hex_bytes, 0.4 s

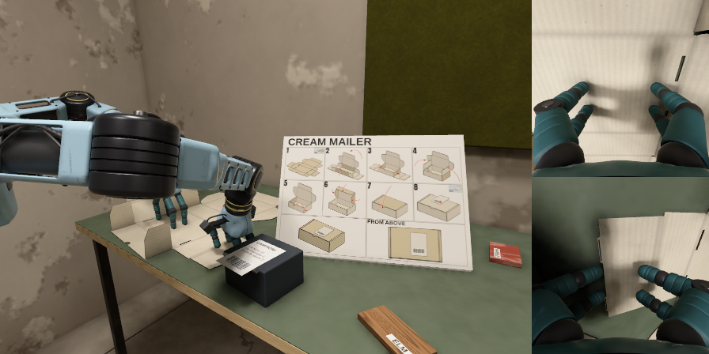R -103 367 676, -23 94 24, -65 -33 68, 39, tips 19 -28 112, 19 28 113, -19 28 112, -19 -28 112. L -309 357 892, 0 100 0, -69 0 72, 81, tips 18 48 131, 19 -49 131, -19 -49 131, -19 51 131. Base. Camera 374, -1 26 97, 100 4 0

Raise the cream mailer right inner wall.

7FE855821800800800A568008008008008008008008008008008008007FF7F98008008008003848008008008008008008008008008008008008007FD7FD
